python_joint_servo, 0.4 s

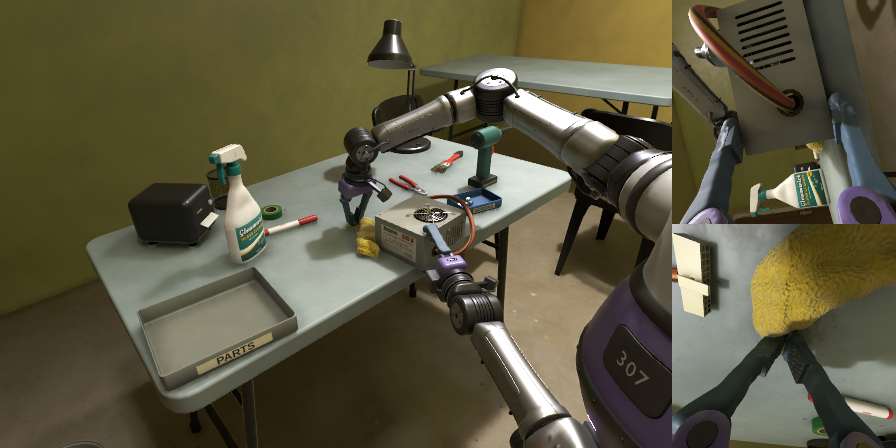R joints -47 110 31 85 -85 69 -111, 481 -593 18, 10 -16 -98, 87 49 1, 2. L joints 49 -15 -83 75 -140 5 -83, 346 -369 43, 9 -100 0, 0 0 -100, 87. Torso joints 38. Camera 582 389 548, -5 -88 -48, -99 9 -7
right.servo_j([-0.819, 1.919, 0.536, 1.477, -1.482, 1.210, -1.931])
right.gripper.move(0.002)
left.servo_j([0.855, -0.257, -1.455, 1.310, -2.445, 0.081, -1.447])
left.gripper.move(0.087)
torso.move(0.038)

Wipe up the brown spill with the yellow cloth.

right.servo_j([-0.803, 1.899, 0.525, 1.487, -1.495, 1.220, -1.935])
right.gripper.move(0.000)
left.servo_j([0.855, -0.257, -1.455, 1.310, -2.446, 0.083, -1.447])
left.gripper.move(0.078)
